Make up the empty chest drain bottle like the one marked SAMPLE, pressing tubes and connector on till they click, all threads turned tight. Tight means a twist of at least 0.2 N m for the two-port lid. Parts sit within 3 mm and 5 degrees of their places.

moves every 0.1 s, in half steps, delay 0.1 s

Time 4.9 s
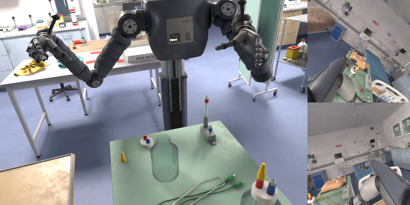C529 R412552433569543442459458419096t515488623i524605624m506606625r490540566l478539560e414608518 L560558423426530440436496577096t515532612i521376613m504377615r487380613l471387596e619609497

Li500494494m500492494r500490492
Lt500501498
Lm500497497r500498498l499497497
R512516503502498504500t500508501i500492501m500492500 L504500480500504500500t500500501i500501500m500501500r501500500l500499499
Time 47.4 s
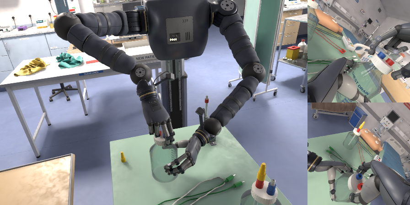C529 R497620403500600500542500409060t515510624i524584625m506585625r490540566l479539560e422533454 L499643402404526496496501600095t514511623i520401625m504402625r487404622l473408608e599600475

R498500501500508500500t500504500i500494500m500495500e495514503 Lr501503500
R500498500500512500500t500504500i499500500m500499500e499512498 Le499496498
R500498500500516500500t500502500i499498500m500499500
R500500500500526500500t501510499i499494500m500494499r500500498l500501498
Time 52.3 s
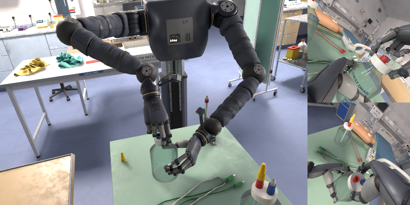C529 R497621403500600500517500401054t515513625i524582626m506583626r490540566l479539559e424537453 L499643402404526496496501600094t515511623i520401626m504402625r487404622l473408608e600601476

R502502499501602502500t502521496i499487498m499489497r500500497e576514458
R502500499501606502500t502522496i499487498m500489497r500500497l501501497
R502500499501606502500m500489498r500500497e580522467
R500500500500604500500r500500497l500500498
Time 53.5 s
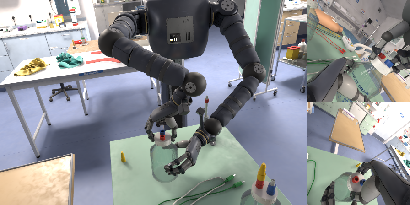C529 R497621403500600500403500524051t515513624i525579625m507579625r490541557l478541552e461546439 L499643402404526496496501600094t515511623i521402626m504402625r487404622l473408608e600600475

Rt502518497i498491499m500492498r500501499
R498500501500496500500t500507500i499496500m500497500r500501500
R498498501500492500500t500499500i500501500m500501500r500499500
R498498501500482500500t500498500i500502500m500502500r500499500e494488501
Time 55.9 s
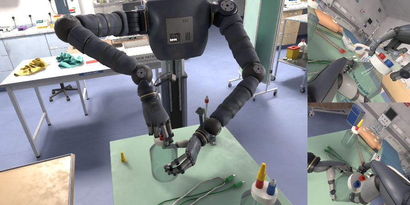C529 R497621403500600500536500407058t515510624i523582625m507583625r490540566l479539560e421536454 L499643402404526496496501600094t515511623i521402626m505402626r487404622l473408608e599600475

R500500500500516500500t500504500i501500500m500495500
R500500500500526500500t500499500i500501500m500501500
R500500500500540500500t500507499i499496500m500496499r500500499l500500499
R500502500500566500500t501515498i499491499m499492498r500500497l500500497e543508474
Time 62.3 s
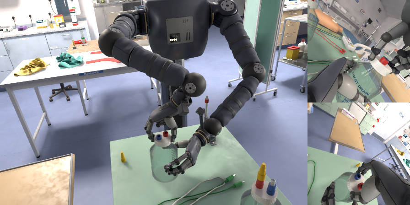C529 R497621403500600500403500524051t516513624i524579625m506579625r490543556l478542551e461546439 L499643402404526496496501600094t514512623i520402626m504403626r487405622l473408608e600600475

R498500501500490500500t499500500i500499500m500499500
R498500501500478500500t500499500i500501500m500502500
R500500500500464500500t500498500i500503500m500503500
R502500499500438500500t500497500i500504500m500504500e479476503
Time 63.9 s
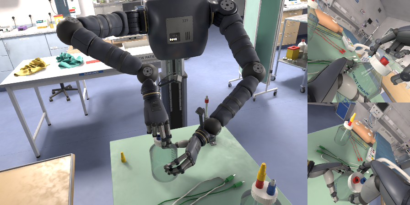C529 R497622404500600500524500403068t515505625i524588625m506588625r490540565l479539559e423537453 L499643402404527495496501600094t515512623i520402626m504403626r487405622l473408608e600601475

hold
hold
hold
R500500500500502500500t500504500i500495500m500495500 Lt500474505i499516502m500510500r501505501
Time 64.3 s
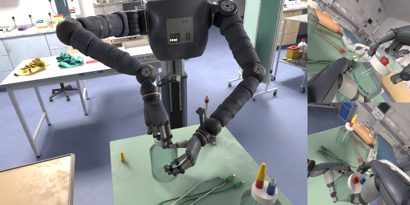C529 R497621404500600500524500403068t515505625i524588625m506588625r490540566l479539559e423537453 L499643402404526496496501600094t515512623i521402626m505403626r487405622l473408608e600601475

R502500499500504500500 Lt500472505
R502500499500506500500t500504500i500495500m500495500 Li499517502
R500500500500508500500t500504500i500495500m500495500 Lt500472505r500504500
R500500500500512500500t500504500i500495500m500495500
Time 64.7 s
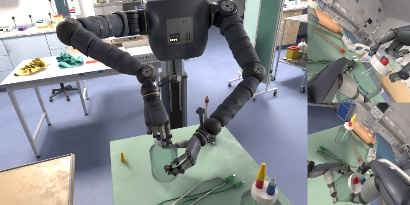C529 R497621403500600500521500402059t515509625i524583625m506583625r490540566l479539559e423537453 L499643402404526496496501600095t515512623i521402626m504402626r487404622l473408608e600601475

R500502500500516500500t500504500i500495500m501500500
R500502500502526499500t500504500i500501500
R499502503502540499500t500501500i500499500m500499500
R498502501500568500500t501510499i499494500m499492499r500500499l500501499e546510472
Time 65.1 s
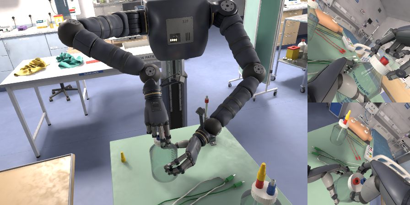C529 R497621403501600500505500400055t515513625i524581625m507583626r490540566l479539559e426539451 L499643402404526496496501600094t515511623i521402626m504402626r487404622l473408608e600601475

R499502498501596502500t502521497i499488499m499487498r500500497l500500498 Le498500501
R500502500501608502500t502528494i498484498m500485496l501500497e585520460
R501502502501610502500r500500497l501500497
R500500500501610502500t502529493i498483497m500484496r500500497e580528474
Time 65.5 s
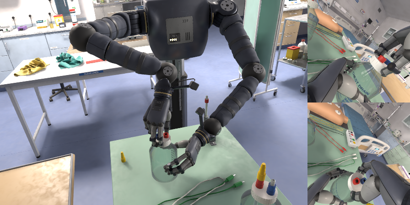C529 R497622403500600500440500420050t515515624i524579626m506581625r490540563l479539557e442543443 L499643402404526496496501600094t514511623i521402626m504402626r487404622l473408608e600601475

R498500501502608499500r500500497l500500498
R499500503500596500500r500500497l500500498
R499500503501580502500e547520492
R499502503503564501500r500501498l500501498e537500494
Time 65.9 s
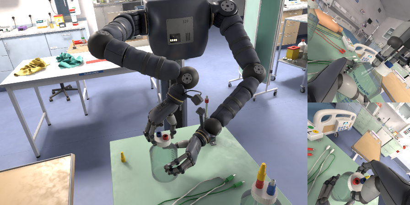C529 R497622403500600500402500483050t513515624i525579625m507581625r491540559l479539554e455549440 L499643402404526496496501600094t514512623i521402626m505402626r487404622l473408608e600601475

R499502503502554499500e533486496 Le498500501
R499502503500544500500t508529494i497485498r499501498l500501498e527482496 Lt503473505m500511500r500505501
R501502502499534498500e521484497
R503502501499520498500 Lt503472505i499513501m500507500r500504500
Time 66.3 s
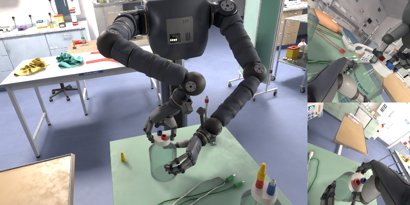C529 R496622403499600500401499517050t511515624i526578625m507581625r490541557l479540552e460547439 L500643403404526496496500600091t513511623i521405627m505405626r487406622l473408608e600600475

Rt509529493r500502499l500501499
hold
Rt511529493m498483496 Lt504473505r500504500
R500500500500500500500
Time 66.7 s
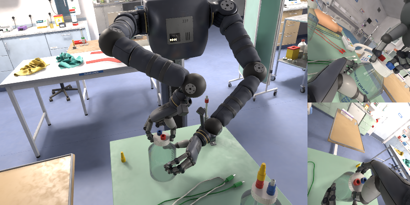C529 R496621403499600500403499525050t511515624i526579625m507582625r490543556l478541551e461546439 L500643403404526497497501600091t513511623i521405627m505405626r487407622l473408608e600599475

hold
Rt510529494i496484497
hold
R500500500500500500500
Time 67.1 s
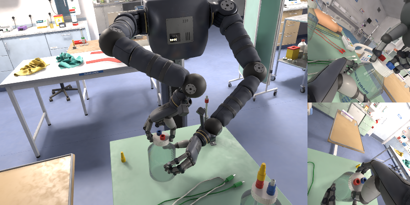C529 R496621403498600500403498524050t513515624i525579625m507581625r490543556l478541551e462546439 L499643403404526497497501600090t514510623i521405627m505405626r487408622l473408608e600599474

hold
Lt505473505r500504500
hold
Rt510528493m499484496 Lt505475505i499513501m499508500
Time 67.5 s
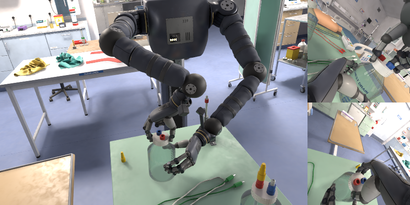C529 R495621403497600500403497524050t513515624i525579625m507581625r490543556l478541551e462546439 L499643403404526497497501600090t514510623i521405627m505405626r487408622l473408608e600599475

R504502500500496496500t505514498i498492499m500492498 Lt502488503i500506501m499504500r500502500l500499500
R507504501501488493500t499500500i500500501m500500501 L503502497t499500500i500500501m501500500r500499500
R509502500500486496500t499498500i500501500m500501500 Lt499502499i500498500m500498500r500498500l500499499
R506500499t499497500i500502500m500502500 L504500498t500502499i500497500m500497500r500496500l500498499
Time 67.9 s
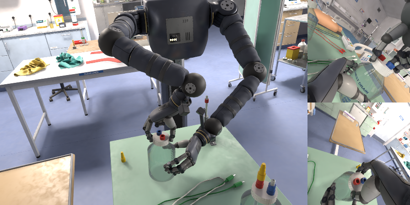C529 R496621403499600501402499519053t514514624i525581626m507583626r490543556l478541551e461545439 L500643402404526496496501600093t514512623i521404627m505404626r487408622l473407608e600599475

R504496500t500496500i500502500m500503500 L509500500t500502499i500497499m500495500r500495500l500496499
R502490499t500490500i499507500m500507500r500499502l500499502 L516502501t501507497i500489496m500488498r500489500l500490495
R502478499t501485500i498515499m499516499r500499504l500499503e498480501 L531500501t501511494i500481491m500480492r500478493l500480487
R502462499t501488500i498515499m499516499r500497505l501498506e501462502 L552498502t501516490i500478487m499483490r501477490l499478484
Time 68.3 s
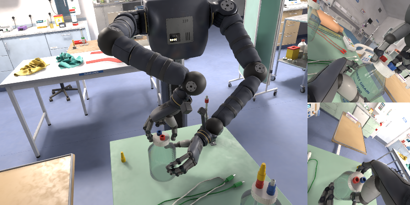C529 R497620403500600500401499517068t513507624i525588626m507590626r490542557l478541552e461543439 L502643402404526496496500600096t514518621i521396624m505394625r487398622l473401605e603599475

R500456500t501494499i499506499m500506499r500499506l500500504e497458503 L565500503t499511493m499485490
R500458500t501499500i500498500m500496500l500500502e495464504 L566500505r500490494
R498472501r500501503l500500502e495482503 L546498503t500501499l499496496
R497488499m500496500r500500502e496494502 L518500501i500499499
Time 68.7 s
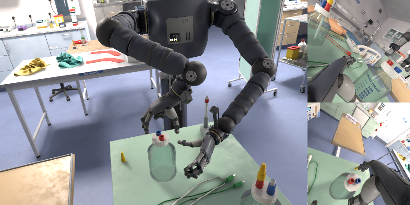C529 R497611403500600500401500517084t515498624i524597625m506598625r490541564l478540556e460536440 L515643403404526495495500600096t514531613i521377613m504376614r488376611l472382591e612594476

R497498499i500499500r500500502 L502500499
Rl501500501
Rl501500501
Ri499501500m500498500
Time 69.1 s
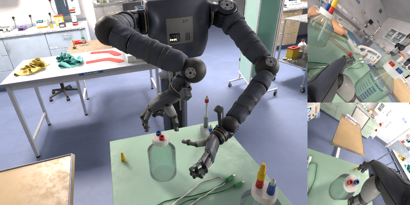C529 R497611403500600500401500517082t515498624i524595625m506595625r490541566l479540558e460536440 L516643403404526496496500600096t515530612i521376612m504376614r487375610l471380589e613594476

Rt500497500i497504500m499486498
R500500500t500494500i494507500m499464483
Rt500491499i493508499m500455461
Ri495505498m501467456
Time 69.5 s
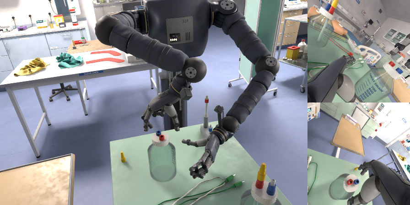C529 R497611403500600500401500517076t515493624i519602625m505566614r490541566l479540559e460536440 L516643403404526496496500600096t515530612i521376612m504376614r487375610l471380589e613594476

Rt500496499m501486470l500499501
hold
Rm500499496
Rt500501500i499500500m500500498
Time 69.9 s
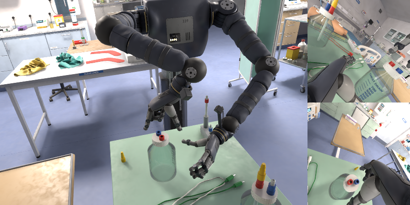C529 R497611403500600500401500517070t515488623i516601625m506543576r490541566l479539560e460536440 L516643403404526496496500600096t515530612i521376612m504376614r487375610l471380589e613594476

R504494505502488499500t500509501i499492500 L503492503
R510488511504470498500t500513501i499489500 L509480505
R518484520504454500500t500515501i500489500 L518472511
R528484531505444502500t500513500i500490499 L530472517
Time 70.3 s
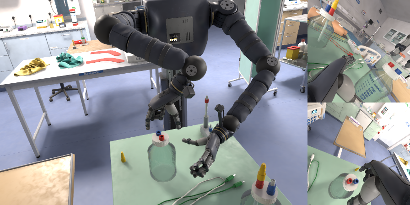C529 R498610404500600502400500506057t515496624i515593626m506543574r490541566l479539560e459535440 L517641403404526496496500600096t515530612i521376612m504376614r487375610l471380589e614594476

R536486539507440501500t500513500i500489500e502474504 L541474521
R539490541508440503500t500513500i500488500e504474505 L547476525
R540492543506440504500t500512500i500488500e506478504 L548482526
R541494545506440504500t500510500i500489500e512480503 L549484526
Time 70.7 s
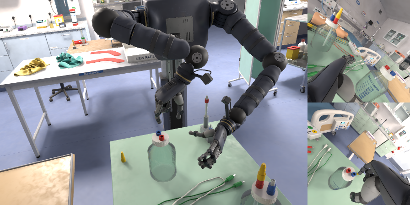C529 R505607413496600506409499459030t515515624i515577625m506543574r490541566l479539560e459529441 L526635408404527495495500600096t515530612i521376612m504376614r487375610l471380589e627591483

R543494546504440505500t500509500i500495500 L549484526
R542496547504440505500t500498500i500499500 L550486527
R544496548504440505500t501506499i501490498m500500499r500500499l500501499 L550488527
R545498550503440507500t500503500i500497500m500501500r500499500l500501500 L550490527
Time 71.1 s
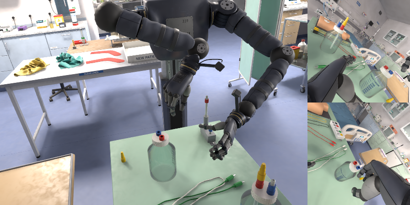C529 R514605423490599507437498423020t515522624i515571625m506543574r490541566l479539560e463525442 L537632414404526495495500600096t515530612i521376612m504376614r487375610l471380589e636585488

R543498551503440507500t501509498i501492498m500500499r500500499l500500499e524480504 L550492527
R543498551503438505500t501518495i502484495m500500497r500500497l500500498 L550492527
R542500549501440506500t500499501i500503501m500500501r500500501l501500500 L550492527
R543502551501440506500t499493502 L550492527
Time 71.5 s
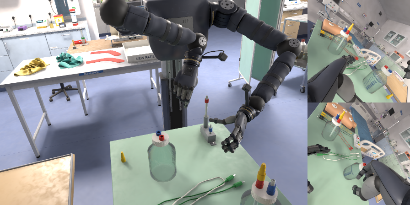C529 R524605434482598502478498403000t516536621i517556622m506543572r490540564l478539558e468522442 L548630420404526495495500600096t515530612i521376612m504376614r487375610l471380589e644579494

R543500551501440506500r500500502 L552492527
R543500551499440507500i499503500l500500501e527484505 L550494527
R541502550498440505500e528484507 L550496527
R541504550498440505500e522488505 L550496527
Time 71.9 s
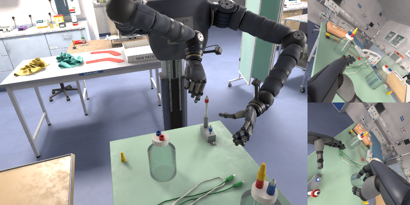C529 R533605444478597492523497403015t515526624i515567625m506544574r490540566l479539559e474519443 L560629426404526495495500600096t515530612i521376612m504376614r487375610l471380589e650573499

R538504549496440506500e519494502 L552496527
R536504545495440504500e518492505 L550496527
R535506543495440504500e512498501 L547496525
R532510540495440504500e496524491 L541498521
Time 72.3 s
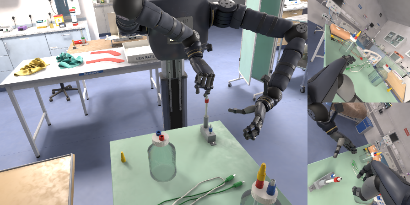C529 R541606454480596479564497423015t515526624i515567625m506544574r490540566l479539560e478518444 L571628431404526495495500600096t515530612i521376612m504376614r487375610l471380589e655567505

R524510533496446502500e481536487 L534500517
R514510520496456502500e471538485 L526500512
R505508511497472499500e475530489 L515500508
R502504504499488498500e487514495
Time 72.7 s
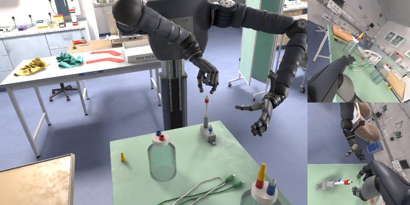C529 R546608460487595470587497451015t515526624i515567625m506544574r490540566l479539560e474525442 L578628435404526495495500600096t515530612i521376612m504376614r487375610l471380589e657564509

L501500502
hold
Rt501501500
R497508499t500505500i500496500
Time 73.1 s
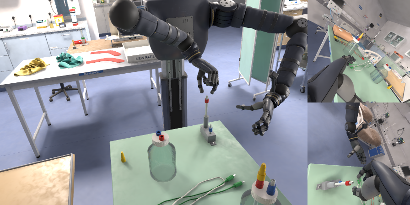C529 R547609460489595470589496454015t515526624i515567625m506544574r490540566l479539560e473525442 L578628435404526496495500600096t515530612i521376612m504376614r487375610l471380589e657564509

R498522501t500505500e498528492
R500528500t500505500e501544493
R500526500t500504500i500496500e497546493
R500518500t500504500i500496500e496536495
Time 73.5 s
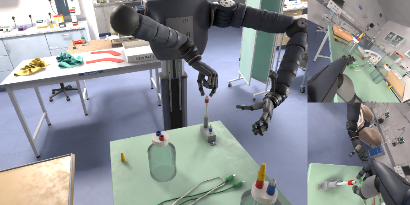C529 R547613460488595470588496454007t515531624i515564625m506544574r490540566l479539560e473533440 L578628435404526496496500600096t515530612i521376612m504376614r487375610l471380589e657565509

R500510500t500504500i500496500e494528496
Rt500504500i501496500e495520498
Rt500504500i501496500
Rt500504500i501496500
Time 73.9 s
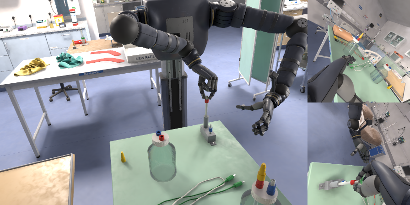C529 R547615460489595470588496454000t515536624i516559625m506544574r490540566l479539560e472537439 L578628435404526496496500600096t515530612i521376612m504376614r487375610l471380589e657564509

Rt500501500i500499500
Rt500505498i500495498m500500499r500500499l500500499
Rt501510496i501491496m500500497r500500497l500500497
Rt502512496i502489496
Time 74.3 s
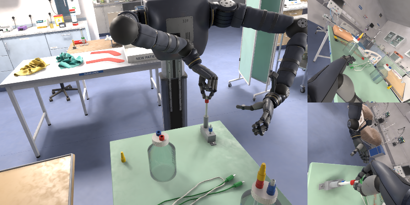C529 R547615460489595470588496453000t515537624i516557625m506544573r490540565l479539558e472537439 L578628435404526496496500600096t515530612i521376612m504376614r487375610l471380589e657564509

Rm500500497r500500497l501500497
R500484500t501511496m500500497r500500497e491500500
R500462500m500500497r500500497l501501498e482488499
R498430501m500500497r500500497l500500498
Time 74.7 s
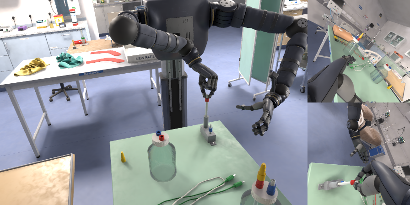C529 R547611460489595470588496454000t515538624i517557625m506544569r490540561l479540555e470536439 L578628435404526496496500600096t515530612i521376612m504376614r487375610l471380589e657564509

R498400501
R491388491501498502500m500500497r500501497l500500498
R477394475501492502500e426424526
R457412454500486500500m500500497l500501498
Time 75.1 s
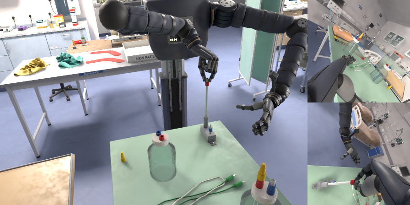C529 R545589457489595470590496456000t515538624i517557625m506544566r491541558l479540553e460521443 L578628435404526496496500600096t515530612i521376612m504376614r487375610l471380589e657564509

R436434428500482500500t502510497i501489496m500500497r499501498
R425452414500482500500
R420460409500482500500
R420464409500482500500m500501499r500502499l500501499
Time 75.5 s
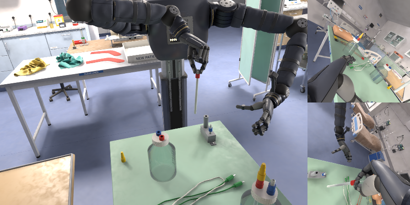C529 R530577440493595469595496468000t515538624i516556625m506544563r490541556l478541552e431519453 L578628435404526496496500600096t515530612i521376612m504376614r487375610l471380589e657564509

R423464410500482500500
R422468408498482501500e430516548
R420472407498482501500
R420474407500482500500
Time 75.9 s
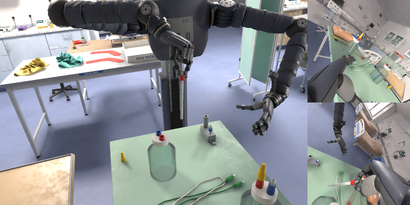C529 R513570421498595468598496480000t515538624i516556625m506545563r490543556l478542551e414524463 L578628435404526496496500600096t515530612i521376612m504376614r487375610l471380589e657564509

R420478407501480502500
R429490418499480503500
R444504436498482501500
R466508461498488501500
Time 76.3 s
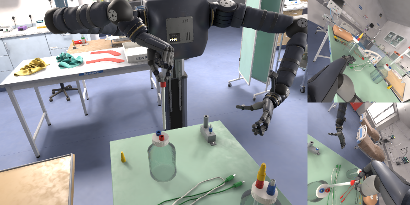C529 R498568403502595468600496494000t515538624i516556625m506545563r490543556l478542551e410530465 L578628435404526496495500600096t515530612i521376612m504376614r487375610l471380589e657564509

R486504484498494501500
hold
hold
hold
